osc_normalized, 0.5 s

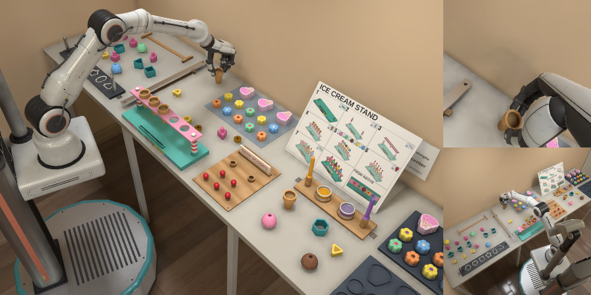R 818 250 74, 1 1 -100, 96 27 1, 38, tips 21 32 177, 34 93 178, 9 90 178, -14 57 93, -30 56 84. Base. Camera 117 -1249 1204, 30 64 -70, 90 -43 0

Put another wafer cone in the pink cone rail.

[0.001, -0.006, 0.085, 0.000, 0.000, 0.000, 0.68, 0.000, 0.027, -0.006, -0.001, -0.015, -0.001, 0.001, -0.019, -0.014, 0.001, 0.000, -0.037, 0.009, 0.008, -0.029, 0.000, 0.000, 0.000]
